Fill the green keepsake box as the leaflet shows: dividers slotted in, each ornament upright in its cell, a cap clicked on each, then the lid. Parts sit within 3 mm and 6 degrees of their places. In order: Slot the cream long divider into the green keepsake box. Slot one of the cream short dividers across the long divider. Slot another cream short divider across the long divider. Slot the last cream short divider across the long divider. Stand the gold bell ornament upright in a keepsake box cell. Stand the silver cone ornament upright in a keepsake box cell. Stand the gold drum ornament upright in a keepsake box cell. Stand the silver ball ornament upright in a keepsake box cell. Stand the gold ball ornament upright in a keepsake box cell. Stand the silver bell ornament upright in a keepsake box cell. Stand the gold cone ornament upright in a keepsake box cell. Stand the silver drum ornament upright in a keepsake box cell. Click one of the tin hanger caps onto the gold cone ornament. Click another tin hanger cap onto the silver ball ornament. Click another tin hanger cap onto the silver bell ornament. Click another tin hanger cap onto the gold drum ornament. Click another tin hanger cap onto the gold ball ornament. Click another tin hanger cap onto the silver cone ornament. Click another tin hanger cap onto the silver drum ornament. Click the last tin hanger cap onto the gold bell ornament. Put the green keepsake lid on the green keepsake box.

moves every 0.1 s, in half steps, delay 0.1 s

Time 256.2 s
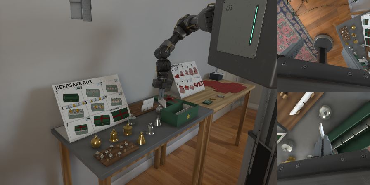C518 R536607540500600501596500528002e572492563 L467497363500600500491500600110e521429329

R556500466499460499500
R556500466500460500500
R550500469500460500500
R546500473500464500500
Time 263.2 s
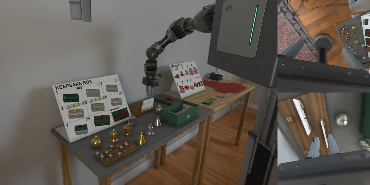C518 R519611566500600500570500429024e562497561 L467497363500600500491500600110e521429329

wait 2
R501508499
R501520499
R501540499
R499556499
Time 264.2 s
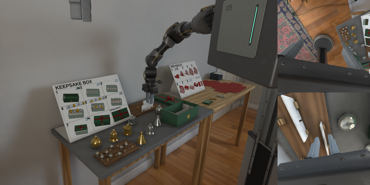C518 R519624566500600500570500429024e556505558 L467497363500600500491500600110e521429329

R501510499
hold
hold
R500500497501500501475
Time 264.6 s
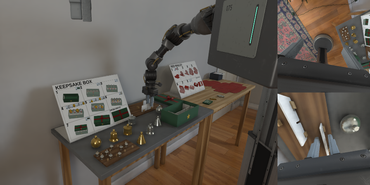C518 R519628566500600500570500429024e555507557 L467497363500600500491500600110e521429329

hold
hold
hold
hold
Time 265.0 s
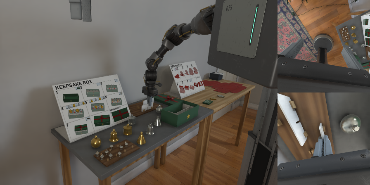C518 R519628566499600500570501429003e555507557 L467497363500600500491500600110e521429329

hold
R501484499
R501466499
R503436497
R509414495500498500500
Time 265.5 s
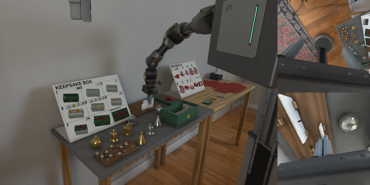C518 R519624566499600500570501429002e556505558 L467497363500600500491500600110e521429329

R520414489499490499500
R530432483499480499500
R535456478499470499500
R533476480500462500500
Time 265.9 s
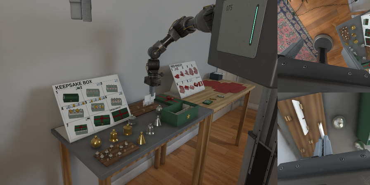C518 R523608564499600500576500435002e565495561 L467497363500600500491500600110e521429329

R533488480500458500500
R537494478500458500500
R542496477501458499500
R542498474500458500500
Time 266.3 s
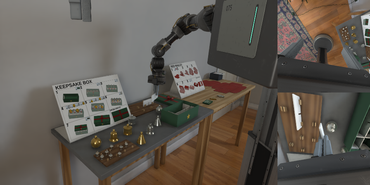C518 R530606560500600500592500460002e571491563 L467497363500600500491500600110e521429329

R542500474500458500500
R543500473500458500500
R545500474500458500500
R543500476500460500500
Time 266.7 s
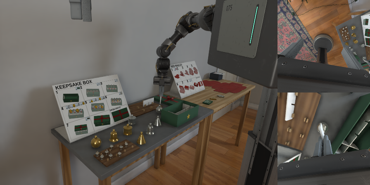C518 R539606555500600500599500489002e575488563 L467497363500600500491500600110e521429329

R542500474500460500500
R543500476500458500500e521492502
R545500474500458500500
R543500473500458500500
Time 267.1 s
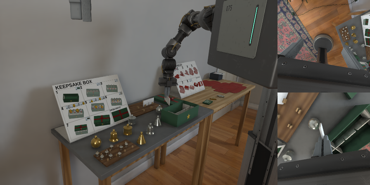C518 R547607550500600500598500518002e579485563 L467497363500600500491500600110e521429329

R545500474500458500500
R545502474500458500500
R542500474500458500500
R542500474500458500500
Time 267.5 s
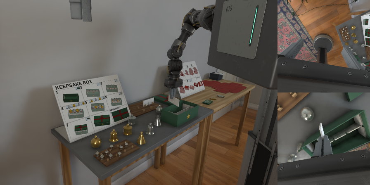C518 R555607546500600500590500543002e582483563 L467497363500600500491500600110e521429330

R540500476500460500500
R537500478500464500500
R529500484500474500500
R520500489500484500500
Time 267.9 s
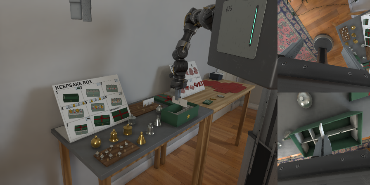C518 R563607541500600500574500568002e583482563 L467497363500600500491500600110e521429330

R509500495500492500500
hold
hold
R502512496
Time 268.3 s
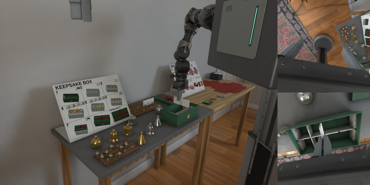C518 R565607540500600500570500572002e584481563 L467497363500600500491500600110e521429330

R503526494
R503542497500498500500
R501552499
R501552499
